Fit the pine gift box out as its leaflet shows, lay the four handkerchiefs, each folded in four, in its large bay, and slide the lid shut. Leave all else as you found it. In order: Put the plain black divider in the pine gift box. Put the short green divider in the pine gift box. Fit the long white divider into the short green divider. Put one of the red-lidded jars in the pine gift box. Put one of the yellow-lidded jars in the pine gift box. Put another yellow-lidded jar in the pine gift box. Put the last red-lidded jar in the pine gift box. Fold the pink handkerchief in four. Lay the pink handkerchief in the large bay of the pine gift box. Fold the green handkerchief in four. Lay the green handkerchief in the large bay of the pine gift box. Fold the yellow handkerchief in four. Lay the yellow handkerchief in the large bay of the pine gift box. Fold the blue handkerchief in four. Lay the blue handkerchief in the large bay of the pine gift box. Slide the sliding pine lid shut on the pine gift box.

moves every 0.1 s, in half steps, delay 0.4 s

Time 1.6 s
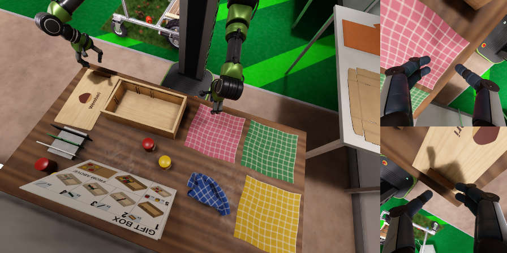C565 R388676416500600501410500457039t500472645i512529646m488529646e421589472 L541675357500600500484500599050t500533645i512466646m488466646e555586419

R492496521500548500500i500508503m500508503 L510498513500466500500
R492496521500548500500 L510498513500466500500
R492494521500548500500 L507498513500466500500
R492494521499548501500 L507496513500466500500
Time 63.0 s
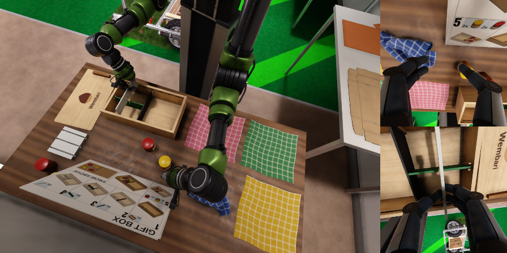C565 R440672374491600503405490528000t500492644i512508646m488508646e469612453 L503665265500600500406500534059t500539645i512463646m488463646e541610343

R501514501
R500512500
R499512501
R500512503
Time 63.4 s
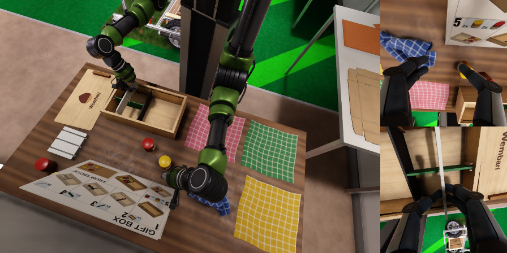C565 R440675374491600503405491528000t500492644i512508646m488508646e469612453 L503665265500600500406500534059t500539645i512463646m488463646e541610343

R500514503
R501514501
R501514501
R501512501
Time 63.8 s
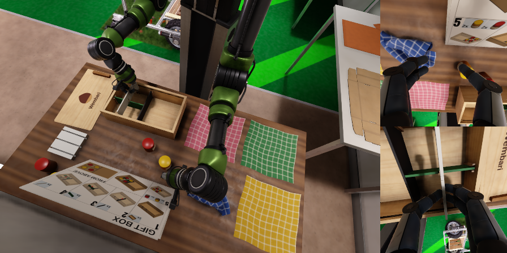C565 R440677374491600503405491528000t500492644i512508646m488508646e469612453 L503665265500600500406500534059t500539645i512463646m488463646e541610343

R500512503
R499512501
R499514501
R501514501t500519490i500482491m500481490
